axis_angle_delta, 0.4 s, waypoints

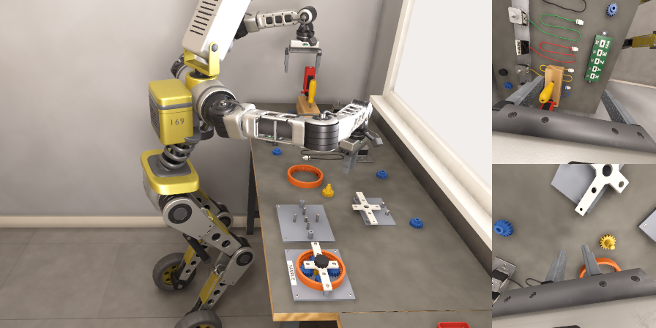R 448 -318 77, 0 0 -100, -89 -46 0, 30. L 499 129 270, 1 0 -100, -92 39 0, 110. Base. Camera -356 -1249 773, 36 78 -51, 92 -39 4

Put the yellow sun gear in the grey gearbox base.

right position: -8.1 -1.7 0.0; rotation: -0.02 -0.15 -0.99 1.2
left position: 0.0 0.0 0.0
base: 0.0 0.0 0.0
